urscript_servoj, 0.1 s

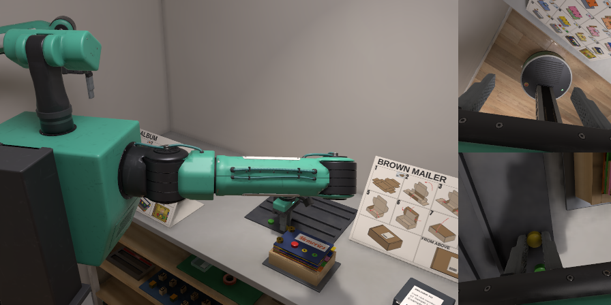R joints 81 76 -109 100 -99 62 142, 490 -508 20, 1 -1 -100, -91 42 -1, 21. L joints 134 48 -103 113 -55 97 -116, 454 212 471, 0 0 -100, 0 -100 0, 110. Torso joints 667. Base. Camera -703 -574 893, 87 20 -44, 22 -98 0
servoj([1.4120, 1.3253, -1.9082, 1.7450, -1.7201, 1.0886, 2.4738]) # right
rq_move(207) # right
servoj([2.3403, 0.8379, -1.7977, 1.9761, -0.9676, 1.7014, -2.0216]) # left
rq_move(0) # left
set_torso([0.667])
set_base([0.000, 0.000, 0.0000])

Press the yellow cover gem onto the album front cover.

servoj([1.4197, 1.3328, -1.9023, 1.7519, -1.7168, 1.1017, 2.4708]) # right
rq_move(255) # right
set_base([0.000, 0.000, -0.0002])
